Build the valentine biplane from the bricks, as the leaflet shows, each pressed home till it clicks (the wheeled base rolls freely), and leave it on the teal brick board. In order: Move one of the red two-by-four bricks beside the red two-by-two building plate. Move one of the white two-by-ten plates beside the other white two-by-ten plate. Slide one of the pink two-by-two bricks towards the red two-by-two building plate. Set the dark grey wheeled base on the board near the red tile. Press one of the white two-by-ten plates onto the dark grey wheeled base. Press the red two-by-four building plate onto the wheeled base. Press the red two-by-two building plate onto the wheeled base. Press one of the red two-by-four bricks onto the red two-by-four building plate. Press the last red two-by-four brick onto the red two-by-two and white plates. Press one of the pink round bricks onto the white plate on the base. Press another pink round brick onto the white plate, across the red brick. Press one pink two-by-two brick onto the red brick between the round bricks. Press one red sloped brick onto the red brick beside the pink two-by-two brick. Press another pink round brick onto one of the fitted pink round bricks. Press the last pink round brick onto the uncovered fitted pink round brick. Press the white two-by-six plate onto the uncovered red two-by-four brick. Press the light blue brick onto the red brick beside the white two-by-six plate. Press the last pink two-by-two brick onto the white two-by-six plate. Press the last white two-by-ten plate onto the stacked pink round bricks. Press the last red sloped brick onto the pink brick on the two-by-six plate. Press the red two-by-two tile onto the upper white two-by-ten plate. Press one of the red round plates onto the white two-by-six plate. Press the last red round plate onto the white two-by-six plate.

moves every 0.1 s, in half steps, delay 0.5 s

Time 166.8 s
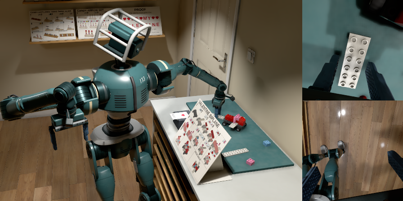C527 R426681511500600500415500448110e364659538 L616777734500600500449500414044e553683719

hold
hold
hold
L500478500
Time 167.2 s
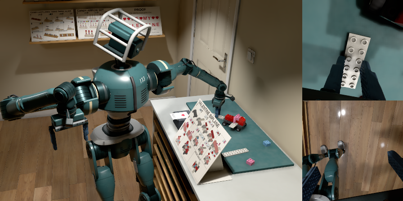C527 R426681511500600500415500448110e364659538 L616777734500600500449500414025e553683719

L501458497500498500500
L503452492501490502500
L508460485501476502500
L514464478500458500500
L516466474498444501500
L519468471498436501500
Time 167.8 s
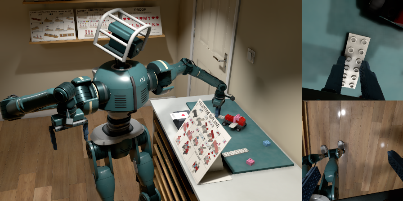C527 R426681511500600500415500448110e364659538 L616776734500600500449500414025e553682719

L520470468500434500500
L519472466500432500500e507486497
L519474466500432500500
L521474465500432500500
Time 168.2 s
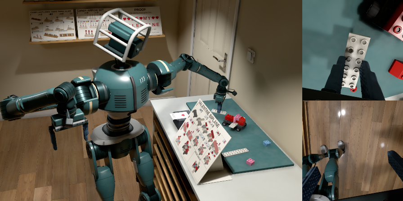C527 R426681511500600500415500448110e364659538 L617767731500600501465501406025e552676720

L521476465498434501500
L521480465498436501500
L520488468500440500500
L516502474500454500500
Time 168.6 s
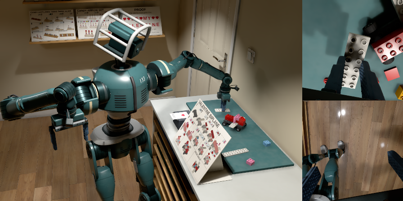C527 R426681511500600500415500448110e364659538 L621760724500600500512500401025e554672719

L513516480500470500500
L506528490500486500500
L503532496
L500522500
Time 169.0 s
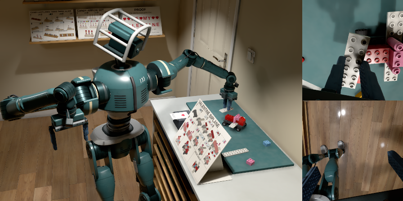C527 R426681511500600500415500448110e364659538 L626755717500600500557500418025e558669717

L500508500500500500500
hold
hold
L500502500
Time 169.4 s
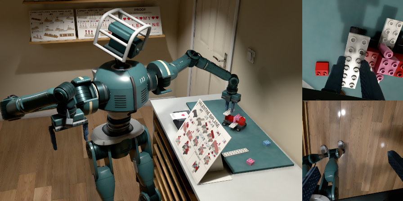C527 R426681511500600500415500448110e364659538 L629758712500600500575500434025e561669715

L501506502
L503506501
L500504500
L500504500
L500504500
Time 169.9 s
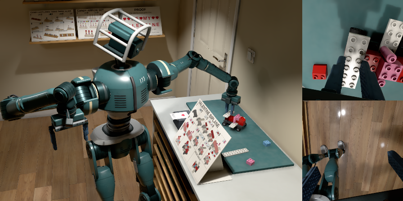C527 R426681511500600500415500448110e364659538 L629761712500600500575500434025e562670714

hold
L500502500
hold
hold
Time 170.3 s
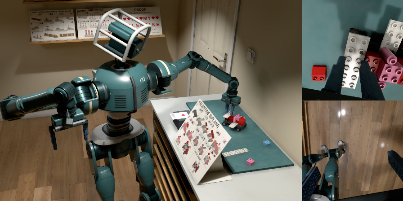C527 R426681511500600500415500448110e364659538 L629762712500600500575500434025e563671714

hold
L500506500
L500514500
L500520500
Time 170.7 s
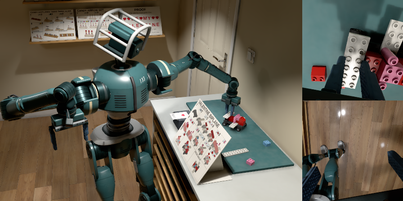C527 R426681511500600500415500448110e364659538 L629762713500600500575500434025e563671714

L500524500
L500524500
L498522501
L498512501
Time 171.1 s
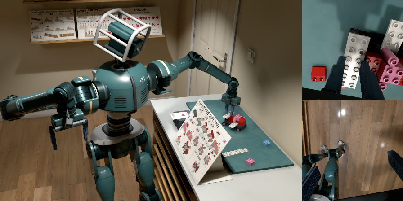C527 R425681511500600500415500448110e364659538 L629762713500600500575500434025e563671714

L496502502
L498500501
hold
L500498500
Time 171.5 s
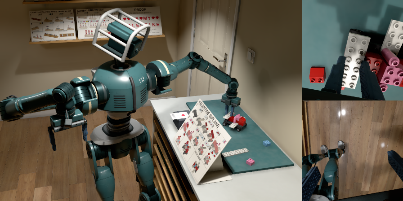C527 R425682510500600500415500448110e364659538 L629763712501600500575499434025e564671713

hold
hold
L500500500
L500500500500500500510
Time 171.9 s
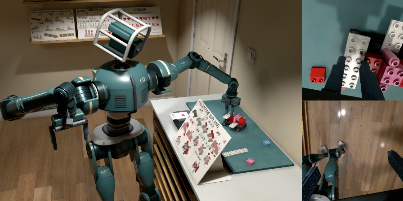C527 R426681511500600500415500448110e364660538 L629763712500600500575500434025e563671714

L500500500500500500509
hold
hold
L500498500500500500516
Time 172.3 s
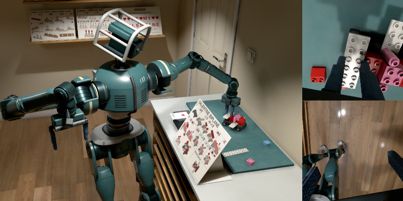C527 R426681511500600500415500448110e364659538 L629763713500600500575500434025e563671713

L500480500
L501460497
L515452475502502499500
L533456449503504496500
L547476426508510494500
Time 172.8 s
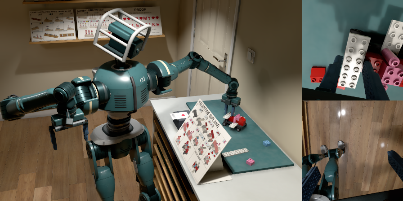C527 R426681511500600500415500448110e364659538 L629763713500600500575500434034e564671713

L554500418511516490500
L558514414514520487500
L560518413513522485500
L560520413512522483500
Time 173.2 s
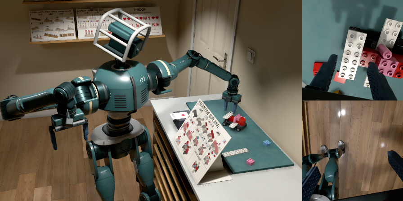C527 R425681511500600500415500448110e364659538 L630756711501600501575500434050e562668714

L560520413512522483500
L558518414512522483500
L558518414511522481500
L559518411510522480500
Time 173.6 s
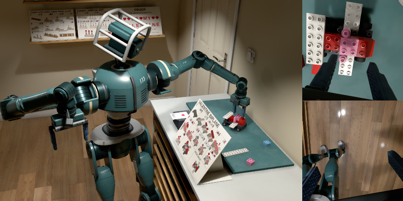C527 R426681511500600500415500448110e364659538 L641755694507599507568500427050e571668707

L558518414511522481500
L555522420508518485500
L547526431505514487500
L530528457503508492500e517514447
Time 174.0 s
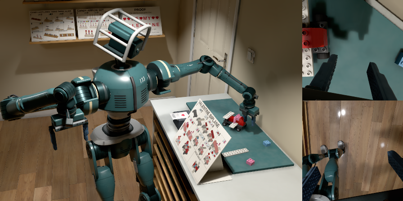C527 R426681511500600500415500448110e364659538 L653759676521597514555500416050e581671696

L515528480
L505518493499502498500
hold
hold
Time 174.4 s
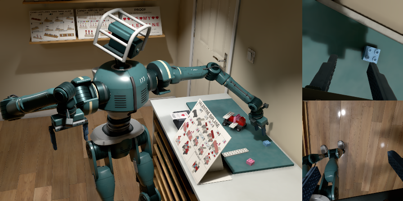C527 R426681511500600500415500448110e364659538 L666763657535592516541500409050e589677681

hold
L505512502
L512526503500502500500
L515532504
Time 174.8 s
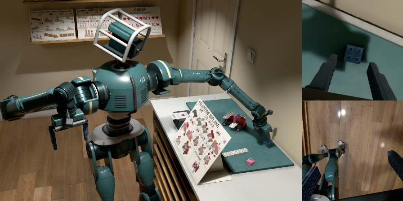C527 R426681511500600500415500448110e364660538 L670769651539591516538500407050e591680672

L513530505
L511524504
L507518501
L504510500
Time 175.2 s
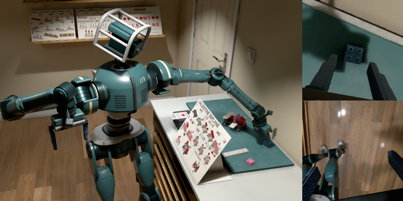C527 R426681511500600500415500448110e364659538 L670770651539591515538500407050e592680672

L503506501
hold
hold
hold
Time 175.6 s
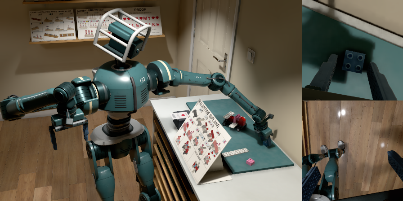C527 R426681511500600500415500448110e364660538 L673776652539591515537500407050e592685666

L500500500500500500471
hold
hold
hold
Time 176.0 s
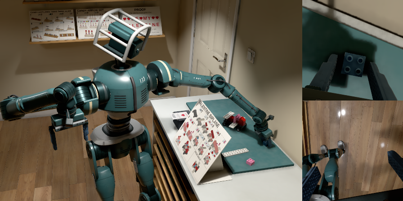C527 R426681511500600500415500448110e364660538 L674778653539591515537500407050e592687665

hold
hold
hold
hold
L483492502
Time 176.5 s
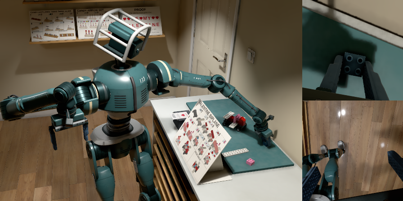C527 R426681511500600500415500448110e364660538 L674777652539591515536500407031e592687665

L462484505
L435484509
L416492510
L411500510500498500500
L420504510
L444510507
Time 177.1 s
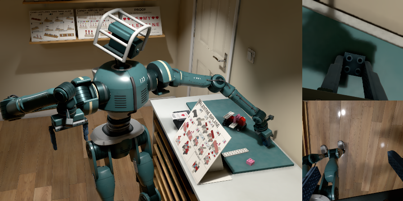C527 R426681511500600500415500448110e364660538 L672777652539591515536500407031e592686666

L466514503
L483512502
L494508501
hold
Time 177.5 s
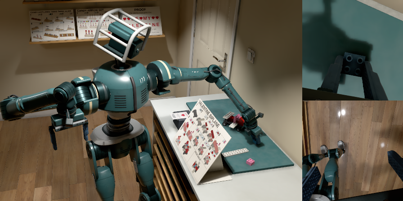C527 R426681511500600500415500448110e364660538 L657775654540591515537500407031e588678682

L500502500
hold
hold
L502502499500500500513
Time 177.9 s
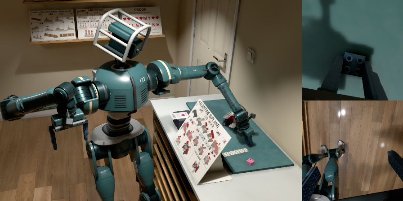C527 R426681511500600500415500448110e364659538 L648777655539591515537500407031e587676686

hold
L500502500
hold
L498490501
L495476498
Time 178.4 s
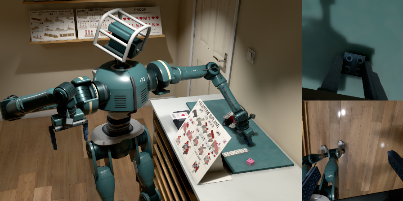C527 R426681511500600500415500448110e364659538 L648777655539591515537500407031e587677686

L495468498496500511504
L496470500491500527500
L498478501484500541500
L501486502481500549500
